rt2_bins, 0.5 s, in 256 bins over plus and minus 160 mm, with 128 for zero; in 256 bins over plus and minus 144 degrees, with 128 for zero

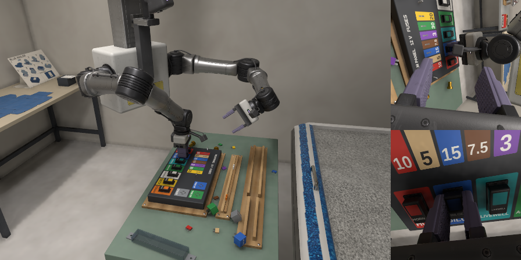R 346 -16 48, -1 0 -100, 51 -86 0, 20. L 527 83 213, -52 -66 -54, -67 -7 74, 58. Base. Camera 1181 -758 705, -64 63 -44, 71 70 -2

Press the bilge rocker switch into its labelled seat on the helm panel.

0 128 128 129 128 128 128 172 128 128 128 128 128 128 99 128 128 128
